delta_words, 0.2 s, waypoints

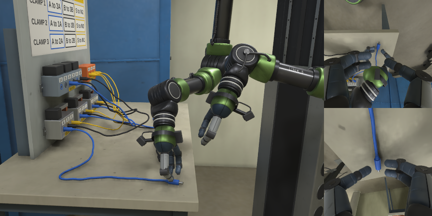R 35 385 727, 19 98 -5, 26 0 97, 26, tips 0 -22 130, 12 21 131, -12 21 131. L 112 273 715, -38 92 7, -18 0 -98, 26, tips 0 22 130, 12 -21 130, -12 -21 130. Base. Camera 405, 0 25 97, 100 -1 0

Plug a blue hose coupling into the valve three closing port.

R left 3 down 16 tipaway 0 close 1t500500500i500500500m500500500 Lt500500500i500500500m500500500 B500500500
